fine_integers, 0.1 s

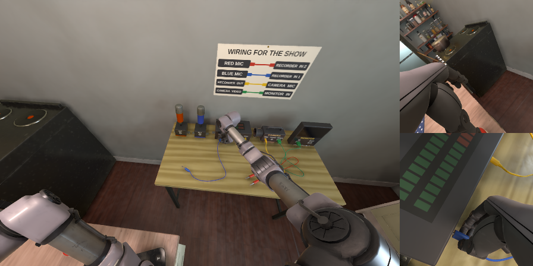R 518 -574 47, 54 33 -77, -67 -39 -64, 9, tips 14 36 124, 21 59 126, 5 60 125, -12 43 56, -28 40 51. L 586 205 310, 9 -4 -100, -93 -36 -7, 96, tips 15 12 123, 26 -105 124, 5 -106 125, -16 -106 122, -40 -102 103. Base. Head -46 49. Camera 214 -56 779, 46 -47 -75, -72 -70 0
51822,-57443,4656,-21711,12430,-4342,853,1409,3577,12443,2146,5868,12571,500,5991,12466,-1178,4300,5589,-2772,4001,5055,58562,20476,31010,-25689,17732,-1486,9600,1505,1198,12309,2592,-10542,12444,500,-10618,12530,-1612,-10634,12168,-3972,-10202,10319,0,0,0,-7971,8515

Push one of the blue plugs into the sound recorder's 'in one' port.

51992,-57607,4818,-21711,12424,-4391,0,2161,7475,10244,1946,3518,11520,500,4191,11515,-1165,4263,5590,-2747,3993,5071,58598,20439,31025,-25690,17733,-1494,9600,1500,1195,12310,2591,-10540,12445,500,-10616,12531,-1612,-10633,12168,-3972,-10201,10319,1,7,2,-7967,8515
